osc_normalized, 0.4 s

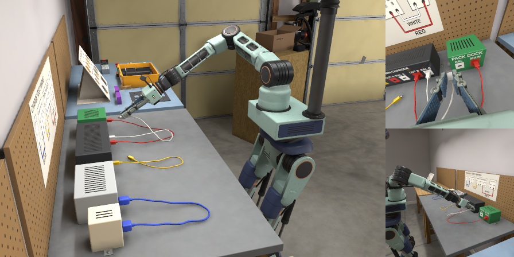R 637 -286 969, 84 4 -55, 5 -100 -1, 17. Base. Camera 765 1316 1590, -25 -88 -40, -96 27 0

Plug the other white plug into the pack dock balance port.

[0.179, -0.188, -0.232, -0.006, 0.000, -0.065, 1.00, 0.000, 0.000, 0.000]
